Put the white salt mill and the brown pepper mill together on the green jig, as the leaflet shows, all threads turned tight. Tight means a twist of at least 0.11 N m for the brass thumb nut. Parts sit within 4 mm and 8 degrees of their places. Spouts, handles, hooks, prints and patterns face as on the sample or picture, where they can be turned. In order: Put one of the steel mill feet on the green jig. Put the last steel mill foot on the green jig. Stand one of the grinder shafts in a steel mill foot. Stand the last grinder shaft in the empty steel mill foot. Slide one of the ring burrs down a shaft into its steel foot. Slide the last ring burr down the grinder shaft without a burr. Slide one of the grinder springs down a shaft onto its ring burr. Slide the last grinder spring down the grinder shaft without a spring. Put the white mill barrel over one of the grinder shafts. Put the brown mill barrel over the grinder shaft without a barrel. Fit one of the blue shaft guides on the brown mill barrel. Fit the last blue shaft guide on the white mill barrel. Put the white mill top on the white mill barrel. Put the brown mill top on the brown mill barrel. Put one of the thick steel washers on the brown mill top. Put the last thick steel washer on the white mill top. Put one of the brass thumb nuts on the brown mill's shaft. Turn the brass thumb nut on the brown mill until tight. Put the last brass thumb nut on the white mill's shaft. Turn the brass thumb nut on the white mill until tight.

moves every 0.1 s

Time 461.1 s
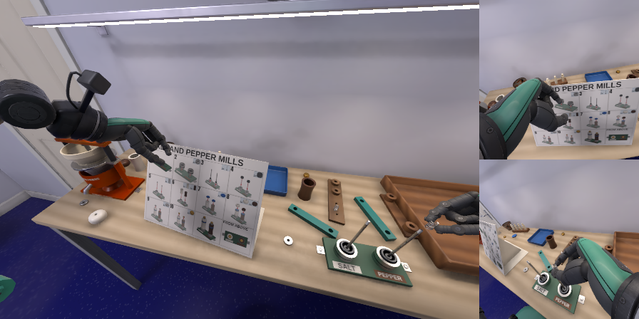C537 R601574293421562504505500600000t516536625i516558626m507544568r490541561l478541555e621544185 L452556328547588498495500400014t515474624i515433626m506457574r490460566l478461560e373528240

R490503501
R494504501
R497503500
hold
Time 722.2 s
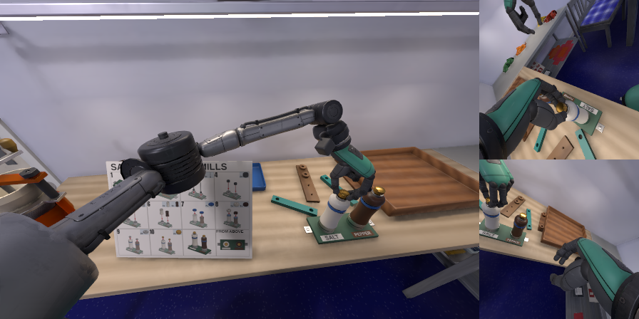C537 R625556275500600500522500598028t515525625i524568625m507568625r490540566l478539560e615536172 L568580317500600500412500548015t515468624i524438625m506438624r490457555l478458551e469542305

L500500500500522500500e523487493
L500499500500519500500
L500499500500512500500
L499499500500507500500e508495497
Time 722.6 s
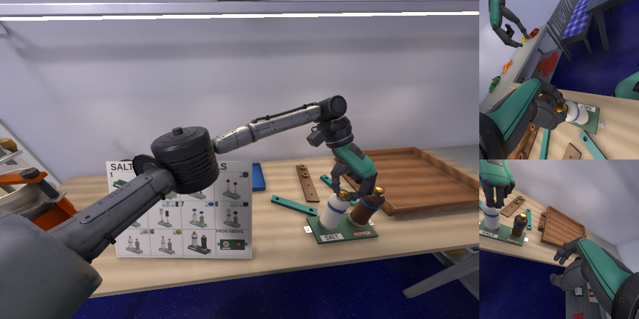C537 R624556275500600500522500598028t515525625i524568625m507568625r490540566l478539560e615536172 L568580317500600500426500568015t515468624i524438625m506438624r490457555l478458551e477539302

L499499500500505500500
L499500500501505500500
L500499500501506500500
L500499500
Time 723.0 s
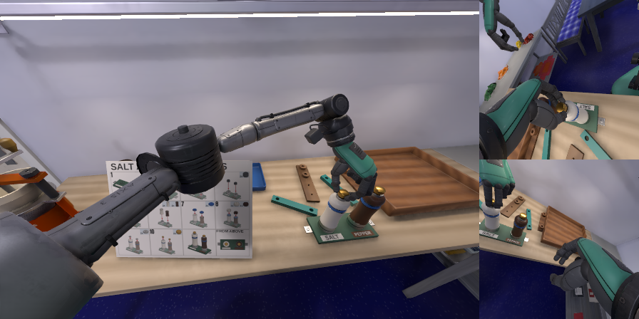C537 R625556275500600500522500598028t515525625i524568625m507568625r490540566l478539560e615536172 L568580317500600500432500573015t515468624i524438625m506438624r490457555l478458551e479537301

hold
hold
hold
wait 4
Lt501488496i499507498m500505498
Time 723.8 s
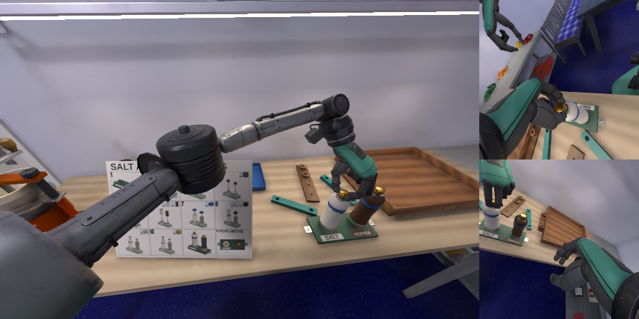C537 R624556275500600500522500598028t515525625i524568625m507568625r490540566l478539560e615536172 L568580317500600500432500573015t515468624i524438625m506438624r490457555l478458551e480537301

L499499500500498500500t500498500i500501500m500501500e496496502
L500499499500492500500t500501500i500499500m500499500
L501499499500485500500t500501500i500499500m500499500
L500499500500475500500t500501500i500498500m500498500
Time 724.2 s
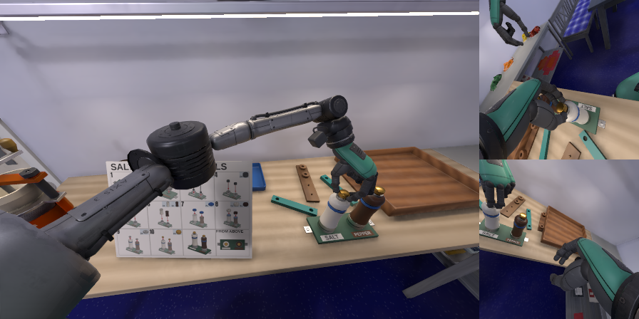C537 R624556275500600500522500598028t515525625i524568625m507568625r490540566l478539560e615536172 L569580317500600500421499561019t515470624i524436625m506436625r490457555l478458551e476536303

L500499501500465500500t500502500i500498500m500498500
L500498500500458500500t500503500i499497500m500497500e465484511
L500498499499454500500
L500499499499454500500i500498500m500499500r500501502l500501501
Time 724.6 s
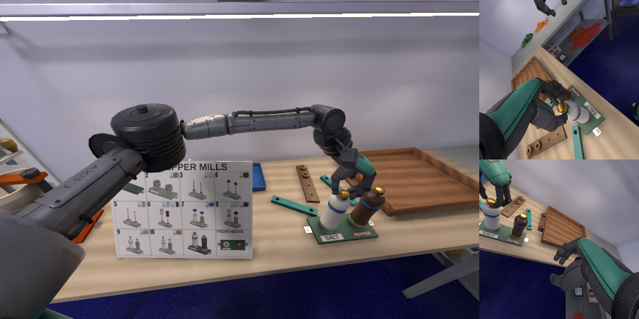C537 R625556275500600500522500598028t515525625i524568625m507568625r490540566l478539560e616536172 L568580317499600500400499504025t514473624i524433625m506433625r490457556l478458551e462531307

L501500498499456500500t500501500l501503503e492463497
L501499499499456500500i500499500m500499500r500502506l500501504e501474496
L500500499500453500500t501501500r500501504l501502504e509494497
L500500500500450500500l501501505
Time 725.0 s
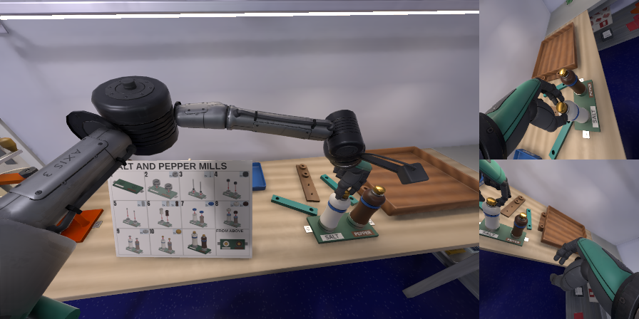C537 R624556275500600500522500598028t515525625i524568625m507568625r490540566l478539560e615536172 L568580317500600500419500441027t515474624i524432625m506432625r490459561l478460555e462521306

L501498501500448500500r500500505
L501500501500447501500t500501500l500500503e536511490
L501500500500451501500e539529490
L500501499499457501500t500498500i500503500m501502500r500500502l500500501
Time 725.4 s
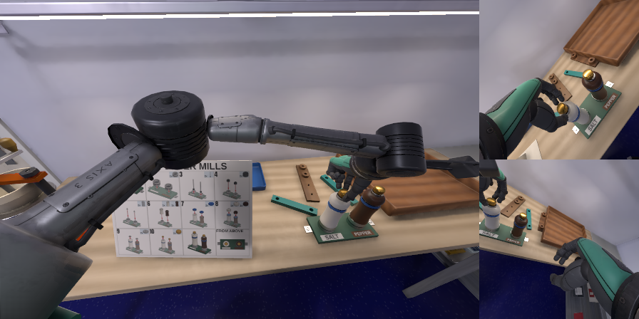C537 R624556275500600500522500598028t515525625i524568625m507568625r490540566l478539560e615536172 L569579317501600501471501404027t515474624i524432625m506432625r490460565l479461559e475525303

L499500500499468501500t500496500i500505500m501504500
L499502499499479502500i500505500
L500500499500490501500t500496501i500505500m500504501
L500500499m500504501
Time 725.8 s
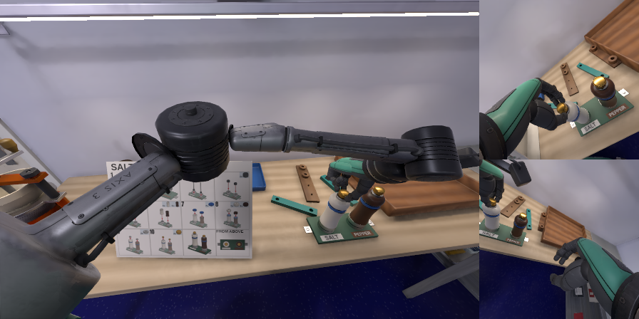C537 R624556275500600500522500598028t515525625i524568625m507568625r490540566l478539560e615536172 L569579317500600501504501400020t515471625i524437626m507436626r490460566l479461559e483528298

L499500500500499500500t500496499i499503499m500501499
Lt501487495i499506497m499505497r500500497l500499498
Lt502480493i498509497m499507496l501500497
Lt503480493i499510497m499508497r500500497l501499497
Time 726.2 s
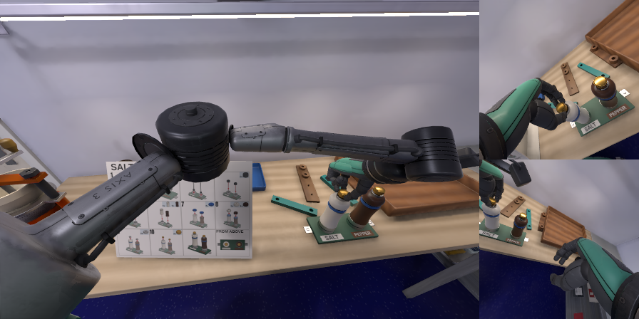C537 R625556275500600500522500598028t515525625i524568625m507568625r490540566l478539560e615536172 L569580317500600500505500400016t515469624i524438625m506437625r490460564l479460558e484528298

Lt503479492i498512496m500510496r500500497l501499498
Lt503478492r500500497l500500498
L500499500500504500500t503476491i497515495m500512495r500500497l500500498
L500499500500510500500t503475490r500500497l500500498
L499499500500517500500t503474490l500499498
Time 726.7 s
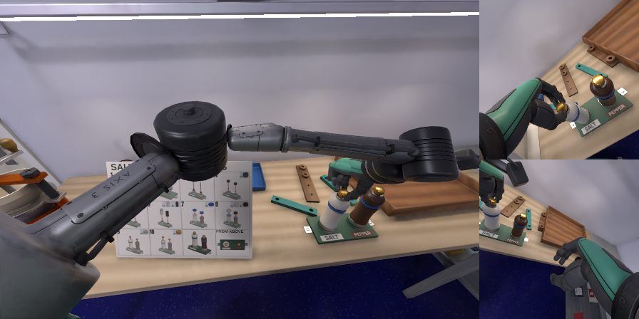C537 R625556275500600500522500598028t515525625i524568625m507568625r490540566l478539560e615536172 L569580317500600501498501400015t515468624i524439625m506438624r490460560l479460554e482528299

L498499500500523500500r500499497l500499498
L498499500499526500500t503475491l500499498
L499499500499527499500t503477491i498513495m500510496
L500499500500527499500r499499499l500499499
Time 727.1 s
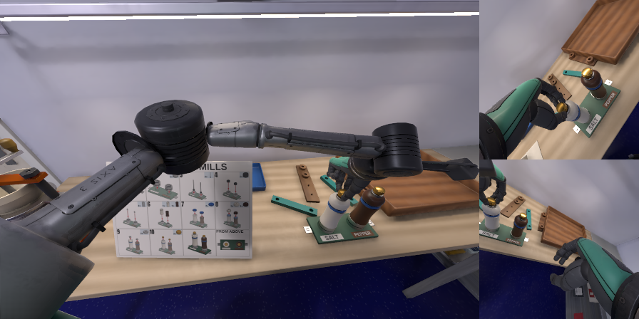C537 R625556275500600500522500598028t515525625i524568625m507568625r490540566l478539560e615536172 L568580317500600500463500407015t515468624i524439625m506438624r491459557l478459552e473529304

L500499500500527500500
L500499500500527500500t502478492m499509496r499499499
L500499500500527499500t502479492i497512496r500499499e483501505
L499499500500527499500
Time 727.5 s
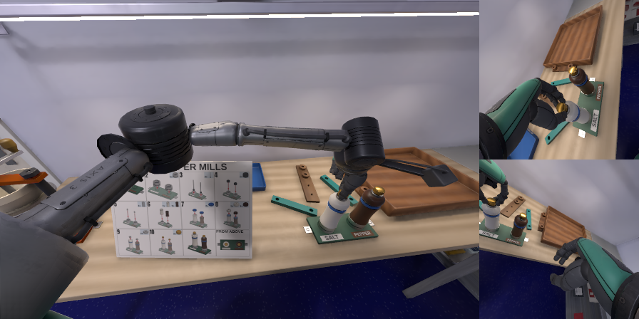C537 R625556275500600500522500598028t515525625i524568625m507568625r490540566l478539560e615536172 L569580317500600500429500429015t515468624i524439625m506438624r490458556l478458551e465531306

L499498500500527499500t502480493
L499499500500527500500r500499500
L500499500500527500500t502479492i498513495
L499499500500527500500
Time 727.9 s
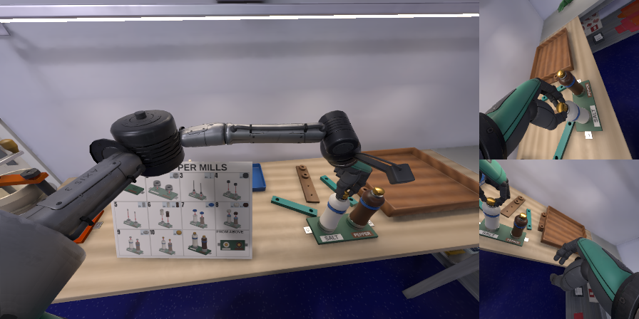C537 R625557275500600500522500598028t515525625i524568625m507568625r490540566l478539560e615536172 L569580317500600500407500462015t515468624i523438625m506438624r490457556l478458551e460534308

L499499500500527500500
L499499500500527500500
L500500500500527500500t502477491i498514495m500510496
L500500500500527500500
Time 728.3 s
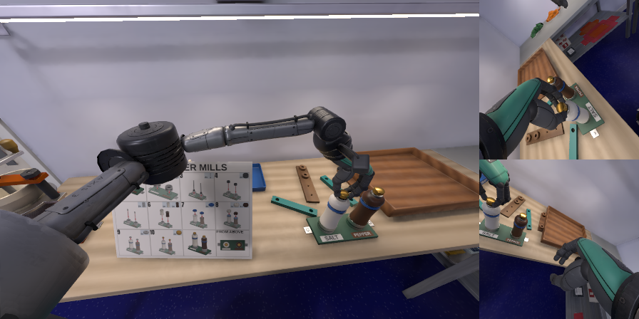C537 R625557275500600500522500598028t515525625i524568625m507568625r490540566l478539560e615536172 L569580317500600500400500496015t515468624i524438625m506438624r490457556l478458551e461539307

L499500499500527500500
L499499499500527499500
L499499500500527500500
L500500500500528500500e523495493
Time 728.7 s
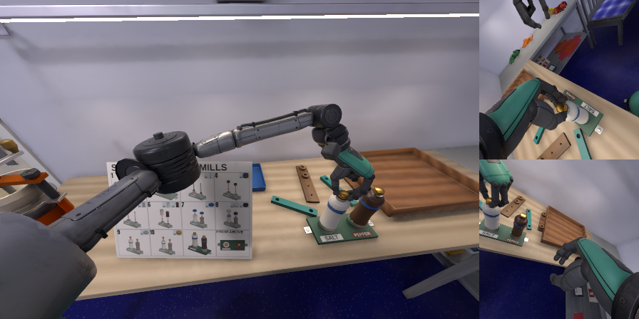C537 R625557275500600500522500598028t515525625i524568625m507568625r490540566l478539560e615536172 L568580317500600500408500540015t515468624i524439625m506438625r490457556l478458551e468543305

L500500499500528500500t501478492m500509496e525488492
L500499500501525500500e524486490
L500499500501520500500e523487490
L499499500500514500500
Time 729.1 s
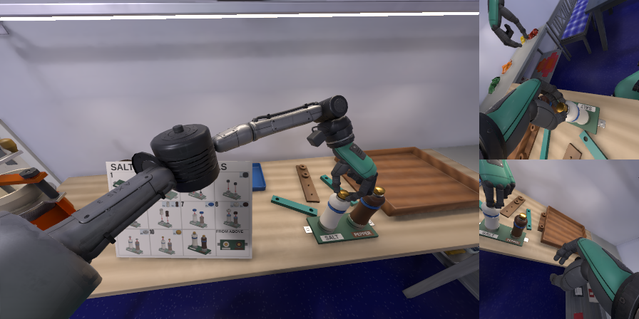C537 R625556275500600500522500598028t515525625i524568625m507568625r490540566l478539560e615536172 L568580317500600500428500570015t515468624i524439625m506438625r490457556l478458551e478537301

hold
hold
hold
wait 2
Lt501489497i499507498m500505498
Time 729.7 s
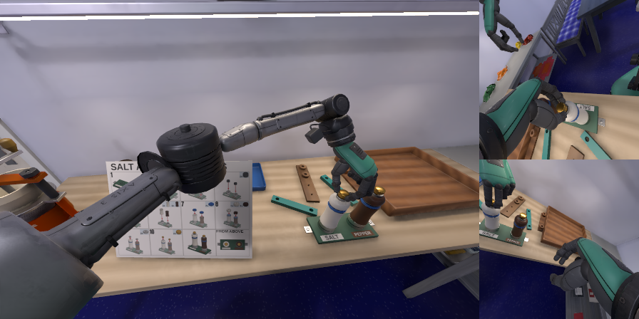C537 R624556275500600500522500598028t515525625i524568625m507568625r490540566l478539560e615536172 L568580317500600500432500573015t514468624i524439625m506438625r490457556l478458551e480536300

L500499500501498500500t501500500i500501500m500501500
L501499500501492500500t500501500i500499500m500499500
L501499500500485500500t500501500i500498500m500498500
L500499500500475500500t500501500i500498500m500498500e471496513
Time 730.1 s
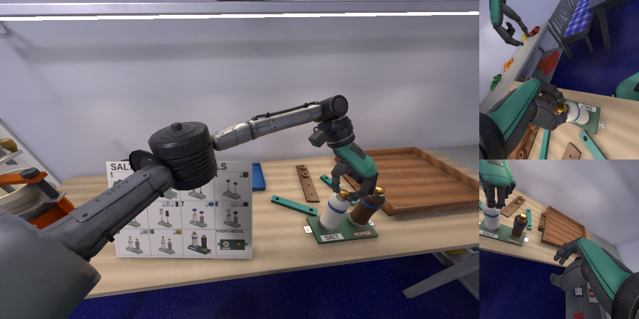C537 R624556275500600500522500598028t515525625i524568625m507568625r490540566l478539560e615536172 L569580317499600500421499562020t514471624i525437626m506436625r490457556l478458551e476537302

L500499500500465500500t500502500i500497500m500497500
L499499500500459500500t500503500i499496500m500496500
L500499499499456500500m500498500e472476507
L500499499499455500500m500499500r500500503l500500503
